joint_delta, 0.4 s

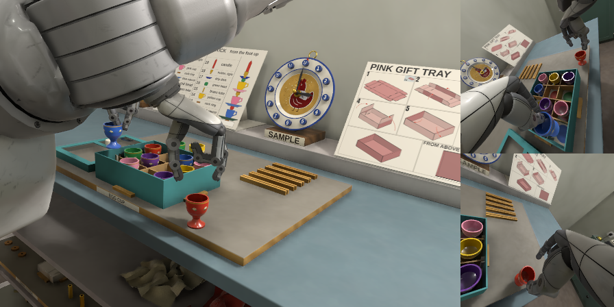R joints 106 49 -99 139 -95 99 -11, 378 -191 118, 1 0 -100, 49 -87 1, 32, tips 13 17 134, 16 84 135, 7 47 80, -11 43 71. L joints 76 63 -70 139 70 -56 37, 498 62 149, 0 1 -100, -47 88 1, 0, tips 17 -43 134, 18 -57 136, 7 -48 68, -11 -46 61. Torso joints 628. Camera -190 -458 349, 90 33 -29, 36 -93 7

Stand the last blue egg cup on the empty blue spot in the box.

R482490490497489498516501t500500500i500500500m500500500r500500499 L495497495502494498499500t501494498i501506498m500500501r500500501
